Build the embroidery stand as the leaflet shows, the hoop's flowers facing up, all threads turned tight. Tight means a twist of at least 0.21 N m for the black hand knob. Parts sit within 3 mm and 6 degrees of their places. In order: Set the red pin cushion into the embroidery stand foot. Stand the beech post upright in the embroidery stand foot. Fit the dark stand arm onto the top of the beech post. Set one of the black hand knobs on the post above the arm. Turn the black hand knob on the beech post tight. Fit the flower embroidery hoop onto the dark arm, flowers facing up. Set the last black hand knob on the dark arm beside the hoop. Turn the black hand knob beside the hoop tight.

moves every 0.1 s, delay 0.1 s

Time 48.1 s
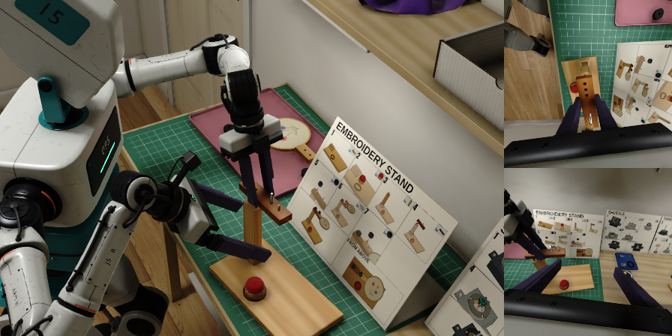C541 R497736474571564529538500408128e414737404 L501764524515597481580500560033e478723607

L500505500
L500505500
L500505500
L500505500
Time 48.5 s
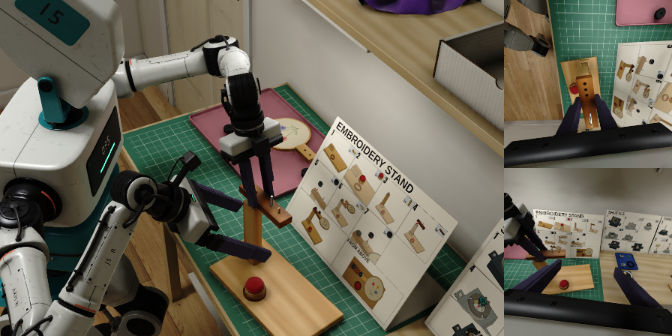C541 R497736474571564529538500408128e414737404 L501766524515597481580500560033e478724607

L500505500
L500505500
L500505500
L500505500
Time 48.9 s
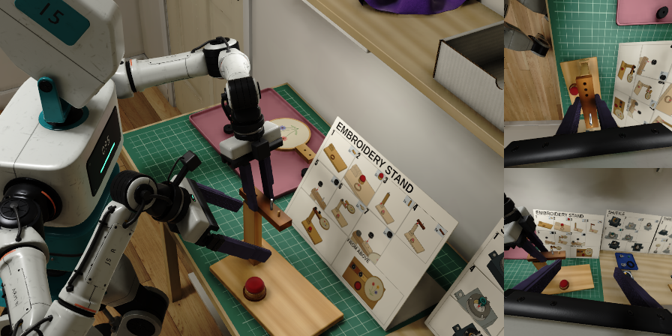C541 R497736474571564529538500408128e414737404 L501768524515597481580500560033e478726607

L500505500
L500504500
L500504500
L500505500
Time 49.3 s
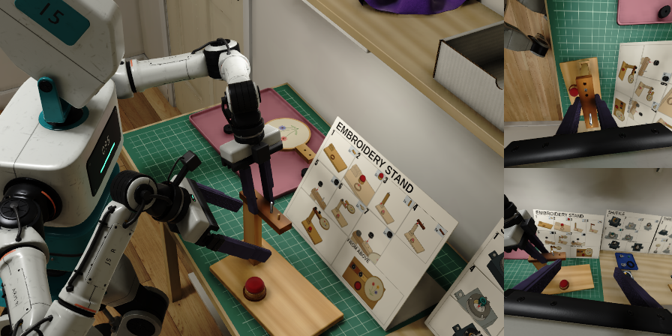C541 R497736474571564529538500408128e414737404 L501770524515597481580500560033e478727608

L500505500
L500504500
L499503500
L499502500
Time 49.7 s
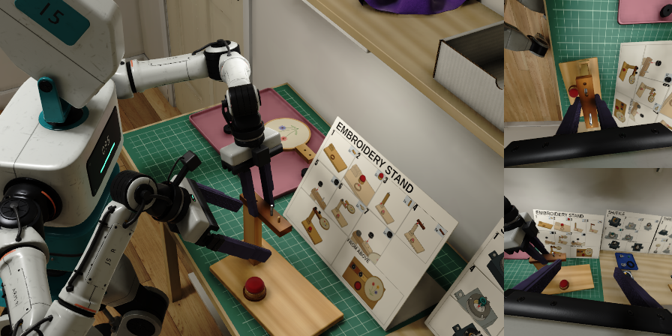C541 R497736474571564529538500408128e414737404 L501772524515597481580500560033e478728608

hold
hold
L500502500501500501512
hold
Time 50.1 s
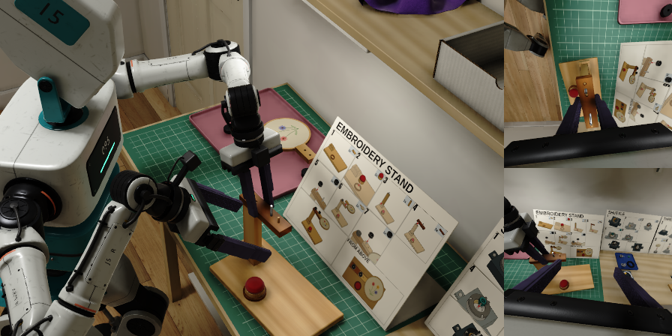C541 R497736474571564529538500408128e414737404 L501772524514597481580500560033e478727608

hold
hold
hold
hold
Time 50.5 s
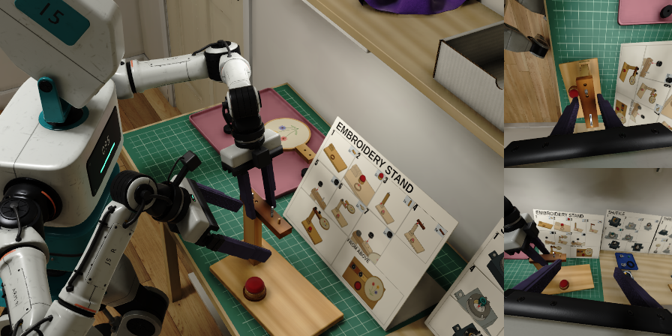C541 R497736474571564529538500408128e414737404 L501773524514597482580500560045e478728607

L500496501
L499486502
L500476502498497499500
L504470504494490496500
L511473508491483493500
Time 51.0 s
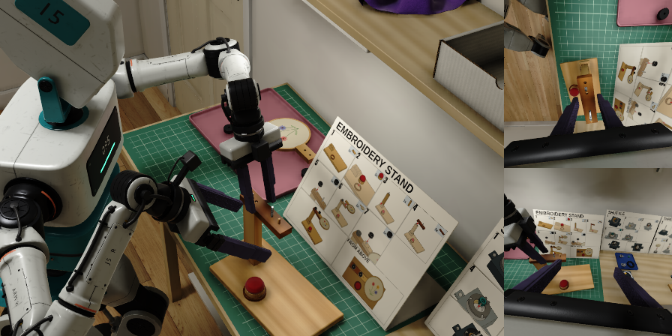C541 R497736474571564529538500408128e414737404 L501765525516597480577500563045e478724609

L520483514489479492500
L526493518487477492500
L529498521487477492500
L529500524487477492500
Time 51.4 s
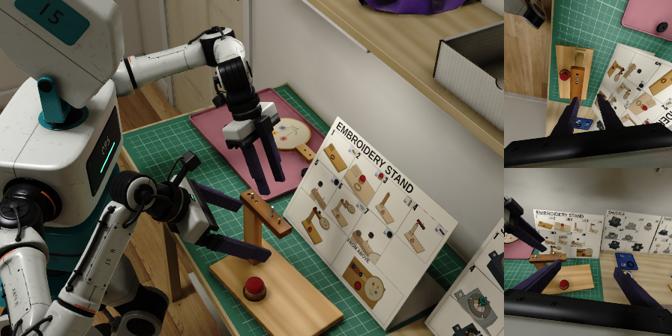C541 R497736474571564529538500408128e414737404 L511759532536589472553505585045e475725622

L526502527486477492500
L522504532486477493500
L518505536486476494500
L514507540486476494500
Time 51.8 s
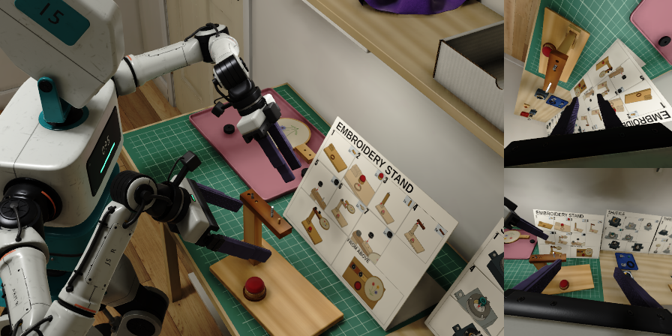C541 R497736474571564529538500408128e414737404 L521760545556578471522520596045e468731636

L510509544486476495500
L507510547486476497500
L504512549486476498500
L501513551486476499500
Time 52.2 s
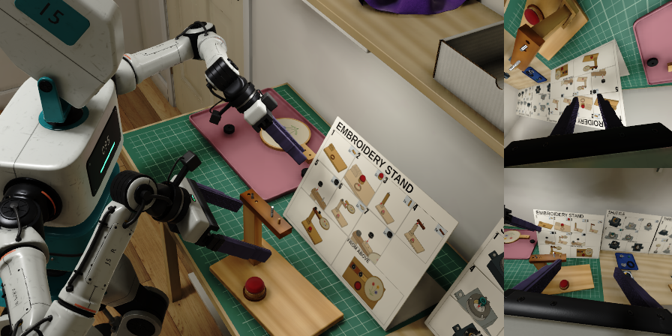C541 R497736474571564529538500408128e414737404 L525764564570568479489540591045e457738651

L498514554486476501500
L497515557487475503500
L495517558488475504500
L492517558489475506500
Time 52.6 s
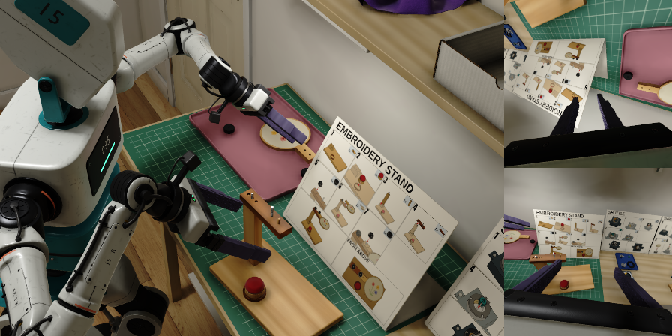C541 R497736474571564529538500408128e414737404 L524770589575566492457557570045e442741663

L489518558489476508500
L487518557490476509500
L484517556490477510500
L481517554491478512500
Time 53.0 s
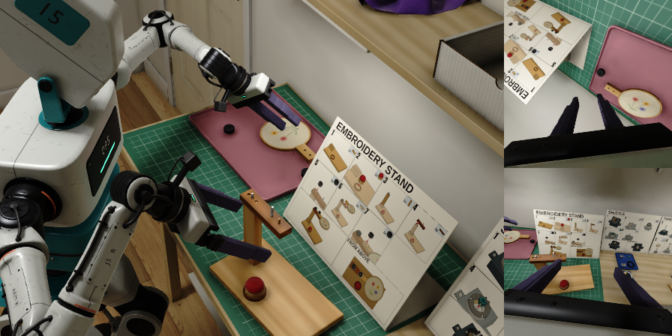C541 R497736474571564529538500408128e414737404 L519778614567574507430560538045e427738670

L477516550491479513500
L473515546492479514500
L467515544492479515500
L461514541491480516500
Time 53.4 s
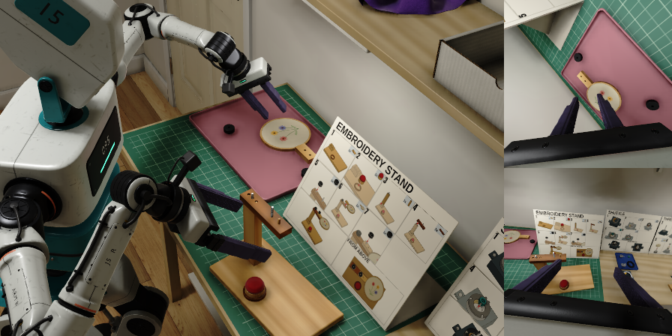C541 R497736474571564529538500408128e414737404 L508785636547587514412547505045e416735673

L454513536490480517500
L452516531490480517500
L454524526490481518500e480496502
L461531520490482517500e488501501
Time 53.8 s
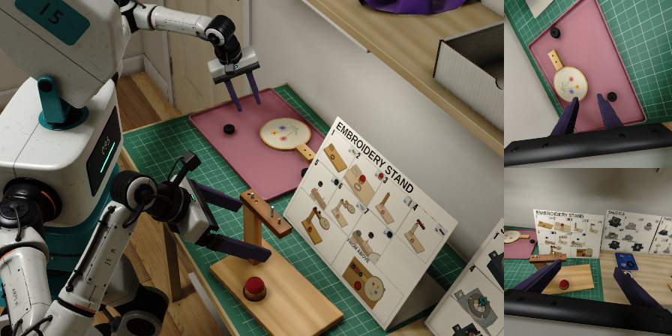C541 R497736474571564529538500408128e414737404 L488792651519598510407521471045e405732674

L475535512492485514500
L487534505495490510500
L496526501497496505500
L499516500
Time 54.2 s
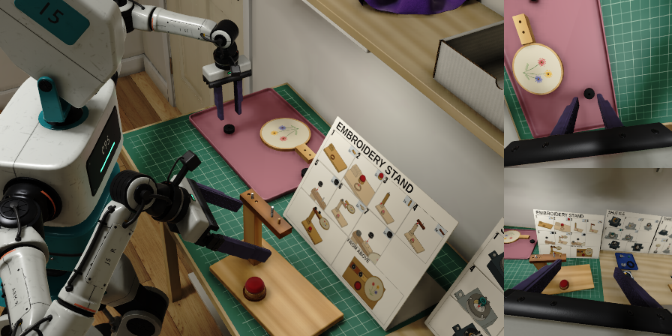C541 R497736474571564529538500408128e414737404 L478807656499600500412500452045e406733674

L500508500
hold
hold
L500507499
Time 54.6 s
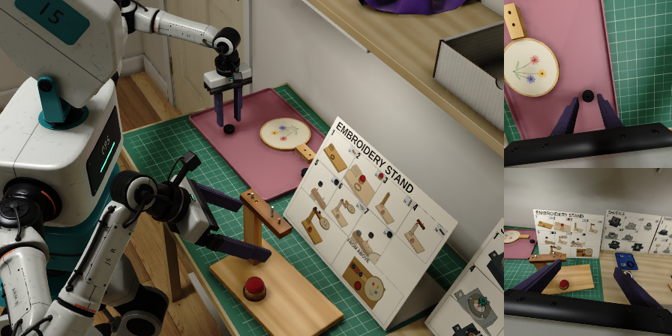C541 R497736474571564529538500408128e414737404 L478810656499600500412499452045e406733674

L500515498501500499500
L500517499
L500513500
L500508500
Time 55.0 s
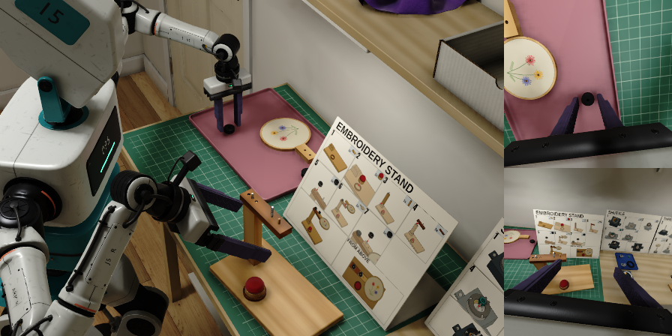C541 R497736474571564529538500408128e414737404 L478816655500600501412500452045e407733674

L500505500
L500503500
hold
hold
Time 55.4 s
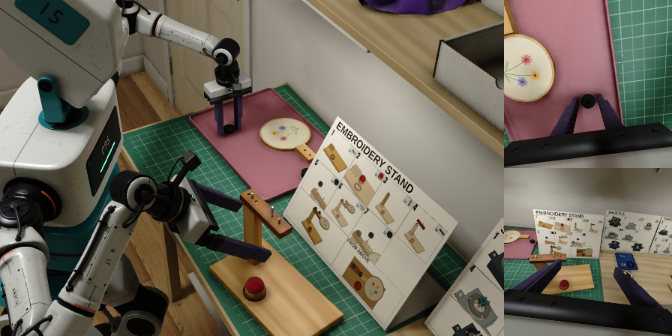C541 R497736474571564529538500408128e414737404 L478818655500600501412501452045e407733674

hold
L500500500500500500460
L500500500500500500460
L500500500500500500460
hold
L500500500500500500490
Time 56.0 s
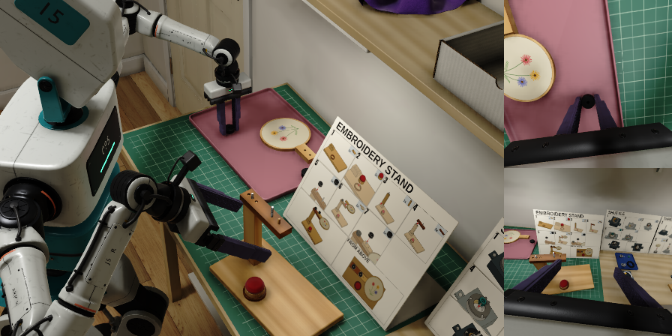C541 R497736474571564529538500408128e414737404 L478818655500600501412501452031e407733674

L500500500500500500490
L500497500500500500490
L500492500
L500485500
L500477500
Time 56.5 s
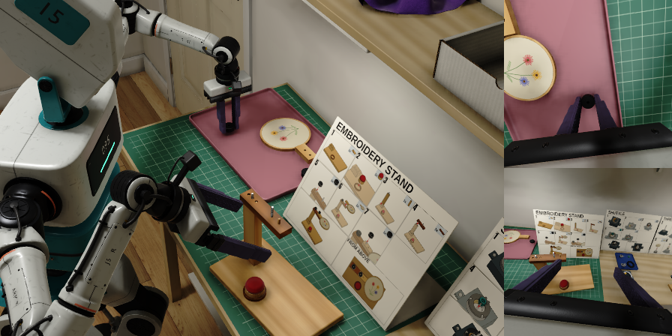C541 R497736474571564529538500408128e414737404 L478814655500600501412501452031e406733674

L500476500
L500480500
L500487500
hold
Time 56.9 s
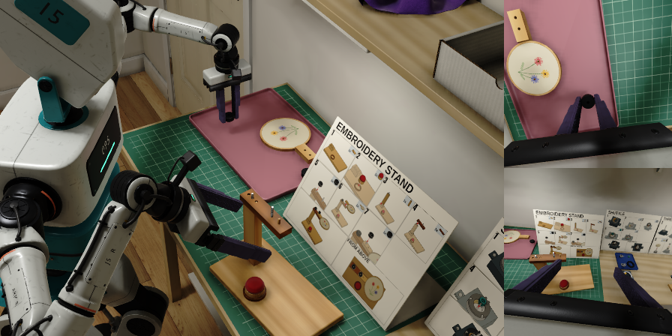C541 R497736474571564529538500408128e414737404 L478805655500600501412501452031e405732674

L500499500
L500500500
hold
L501495499498499498500
L503488497494497495500
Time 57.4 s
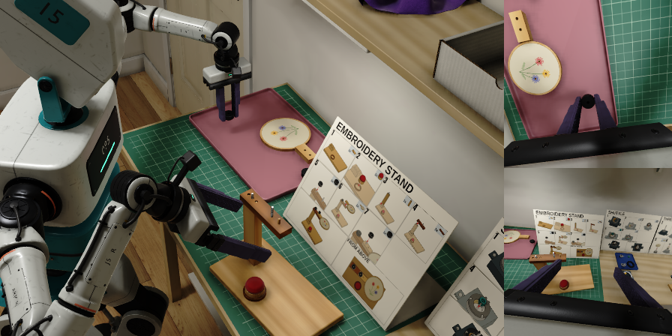C541 R497736474571564529538500408128e414737404 L478804655501600500413501452031e404732674

L509481490489495491500
L518476480486492487500
L527473470483490486500
L532470463480489485500
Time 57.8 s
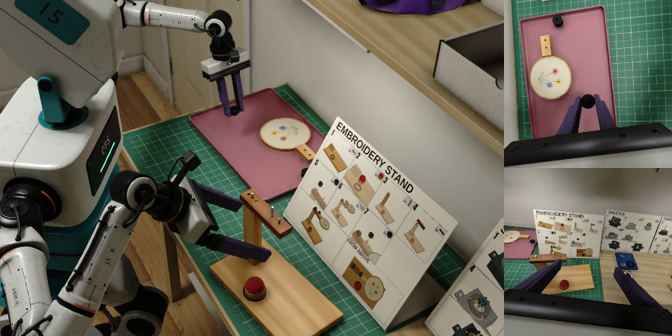C541 R497736474571564529538500408128e414737404 L485794647520596481419505441031e398731673

L534469459479488486500e498505500
L532468455479487488500e503506500
L530469451479487491500
L528470450480488493500
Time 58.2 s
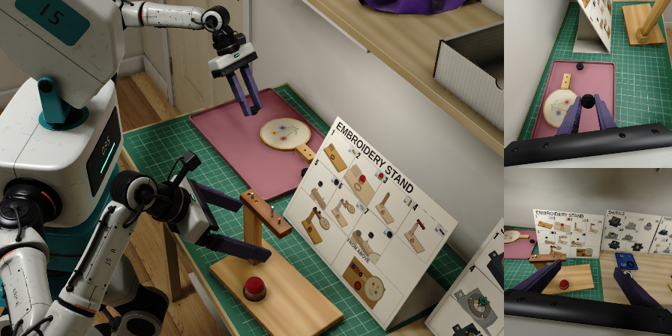C541 R497736474571564529538500408128e415737404 L500781627541581459433497426031e399733674

L525471450482488496500
L523472449484488499500
L522473449485489502500
L521474449487489504500
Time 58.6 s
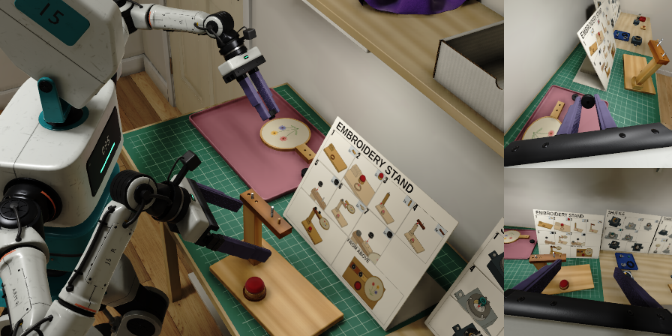C541 R497736474571564529538500408128e415737404 L510768605551569449447479418031e410734673

L519475450489488506500
L518476449490487509500e551502486
L516477449492487511500
Re499499498 L514479448494487513500e561492472
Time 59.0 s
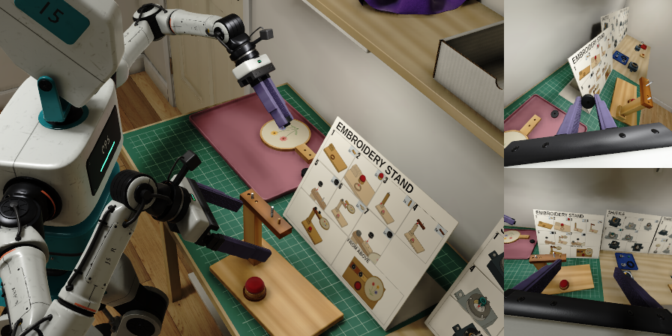C541 R497736474571564529538500408128e414736404 L518757582552569449467461414031e433736667

L509482448497486515500e561486463
L504484448499486517500e558479455
L495489449501485519500
L484496451504484520500
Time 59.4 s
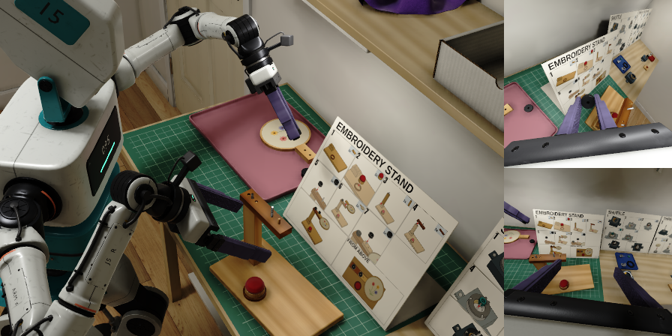C541 R497736474571564529538500408128e414737404 L520751559542580458497454411031e459727648

L472504458507483520500
L462511468508483520500
L458516476510484520500
L458518481512484520500
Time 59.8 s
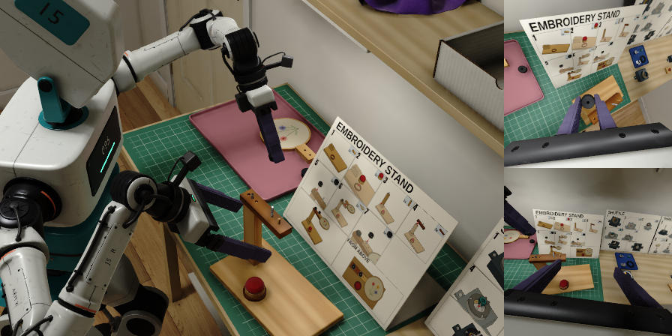C541 R497736474571564529538500408128e414737404 L505755544524594478532470410031e471718627

L464516482512485519500
L473512482512487516500e507483458
L483508482509491511500e502481464
L493505483505495506500
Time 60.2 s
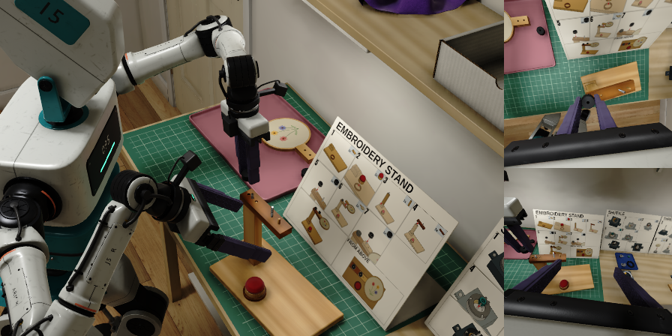C541 R497736474571564529538500408128e414737404 L493760536503600498553496416031e475711609

L498503488502497503500
L500501495
L500500499
hold
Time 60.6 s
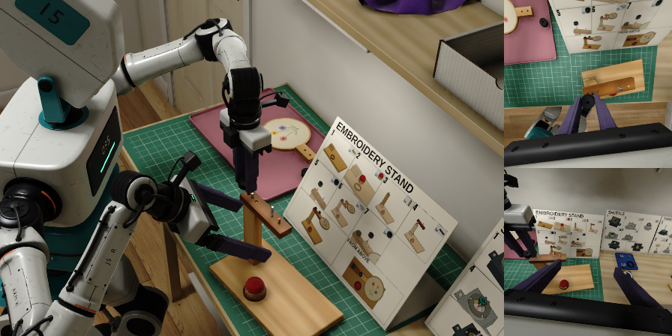C541 R497736474571564529538500408128e414737404 L492761533500600500556500417031e475711604

hold
L501500499
L503501499
L504502498
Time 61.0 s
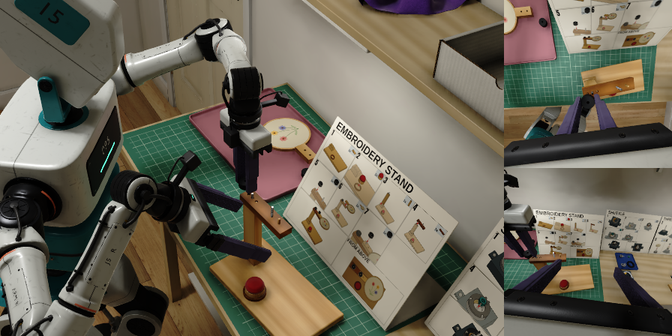C541 R497736474571564529538500408128e414737404 L493761533500600499556499417031e475711604

L504502498
L504502498
L505502498
L505502498
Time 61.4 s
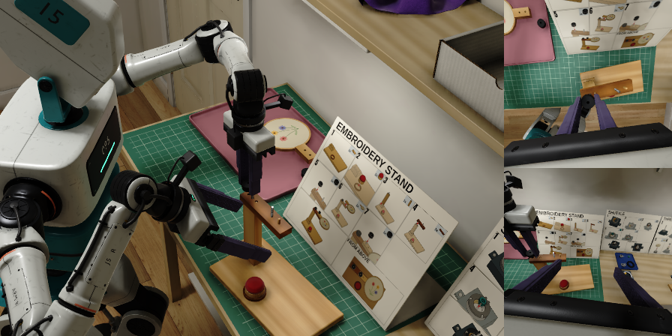C541 R497736474571564529538500408128e414737404 L495762532500600499556499417031e475711603

L504502498501500501500
L503503498
L501504499500500500500
L500505500
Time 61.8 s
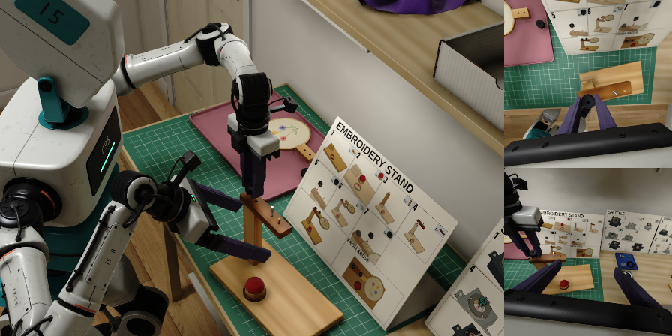C541 R497736474571564529538500408128e414737404 L496763531499600500556501417031e476712601

L500505500
L500505500
L500505500
L500504500
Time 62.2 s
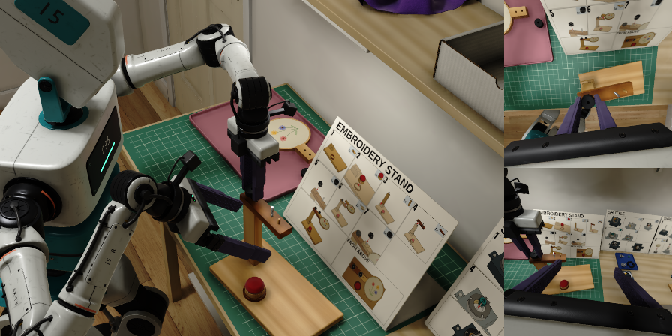C541 R497736474571564529538500408128e414737404 L496766531500600500556500417031e476713602

L500504500
hold
hold
L500501500500522500500
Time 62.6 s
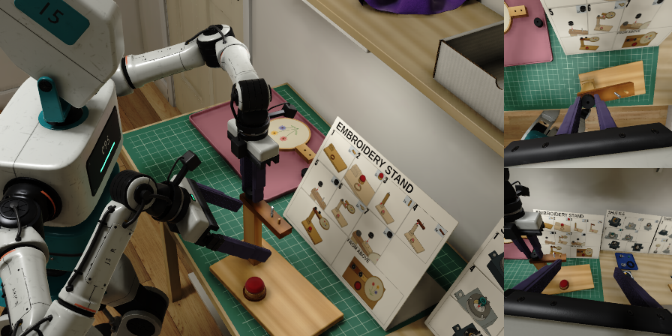C541 R497736474571564529538500408128e414737404 L496767531500600500556500417031e476714602

L500501500500544500500
L500501500499552500500
L500501500499552500500e501503501
L500502500500551500500e499496501
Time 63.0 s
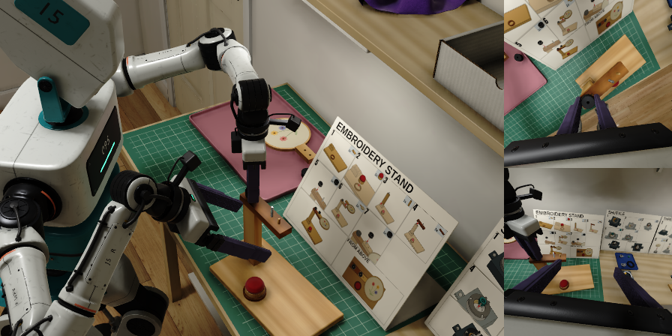C541 R497736474571564529538500408128e414737404 L496767531500600500486500401031e477716602

L500502500500551500500
L500502500500552500500
L500502500500552500500
L500502500500552500500e499498501
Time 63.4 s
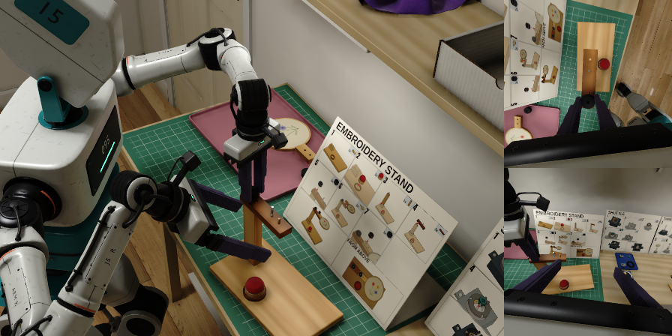C541 R497736474571564529538500408128e414737404 L496767531500600500420500440031e477716601

L500502500500552500500e498494502
L500502500500551501500
L500502500500551501500
L500502500500552500500
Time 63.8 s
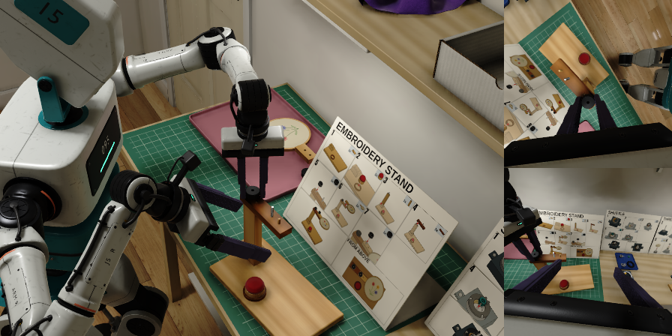C541 R497736474571564529538500408128e414737404 L496767531500600500401500514031e477716601

L500502501500552500500e499497502
L500502500500552501500
L501502500500552501500e500501500
L501502500500551500500
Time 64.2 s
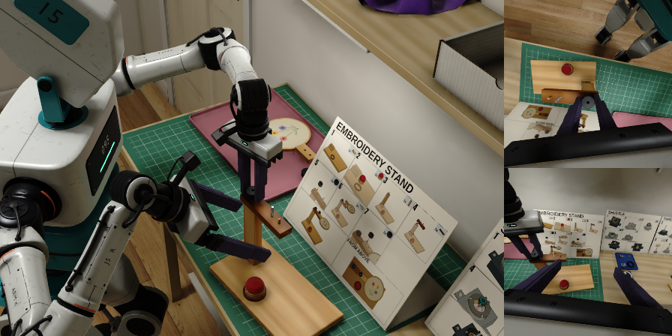C541 R497736474571564529538500408128e414737404 L496767531500600500441500581031e477716602

L500502500500551500500e500500500
L500502500500552500500e499496501
L501502500500552500500
L501502500500552500500
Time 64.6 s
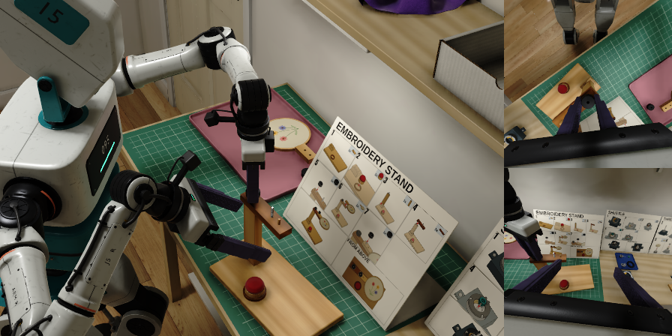C541 R497736474571564529538500408128e414737404 L496767531500600500515500599031e477715602

L501502500500551500500
L500502500500551500500
L500502500500548500500
L500502500500530500500
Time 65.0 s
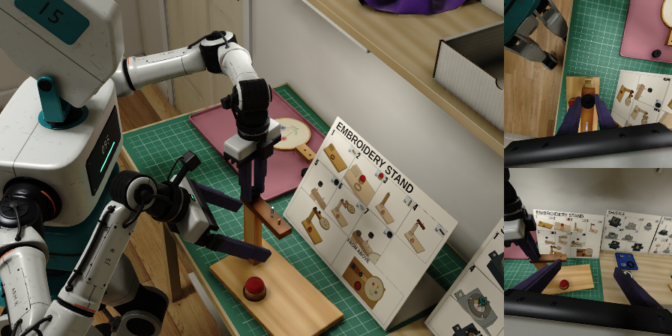C541 R497736474571564529538500408128e414737404 L496767531499600500579500561031e477718601

L501502500500511500500
hold
hold
L500500500500500500500
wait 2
